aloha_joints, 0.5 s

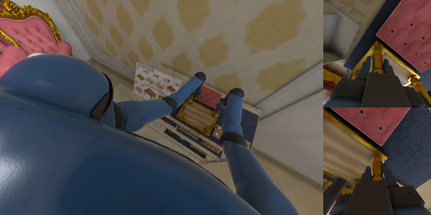R joints -10 41 50 0 -91 -37, 654 -114 132, 0 0 -100, 74 -68 0, 36. L joints -9 40 51 0 -91 38, 654 123 131, 0 0 -100, 48 -88 0, 36. Torso joints 768. Base. Camera 84 37 881, 40 28 -87, 57 -82 0
[-0.160, 0.703, 0.891, 0.001, -1.593, 0.659, 0.39, -0.176, 0.711, 0.879, 0.001, -1.588, -0.651, 0.38, 0.768, 0.000, 0.000, 0.000]

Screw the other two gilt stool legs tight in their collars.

[-0.161, 0.707, 0.886, 0.000, -1.593, 1.823, 0.39, -0.178, 0.714, 0.874, -0.003, -1.589, -1.813, 0.38, 0.768, 0.000, 0.000, 0.000]
